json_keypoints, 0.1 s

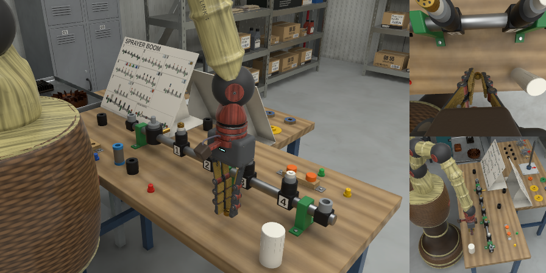R 415 -260 59, 0 0 -100, 21 -98 0, 17. Base. Camera -4 -799 558, 50 75 -43, 83 -55 0
{"arm": {"points": [415.9, -260.3, 178.9, 411.3, -242.0, 58.9, 419.3, -278.4, 58.8]}, "base": [0.0, 0.0, 0.000]}

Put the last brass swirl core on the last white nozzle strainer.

{"arm": {"points": [443.7, -270.6, 213.1, 440.5, -260.1, 93.2, 444.9, -280.0, 93.1]}, "base": [0.0, -0.1, 0.000]}
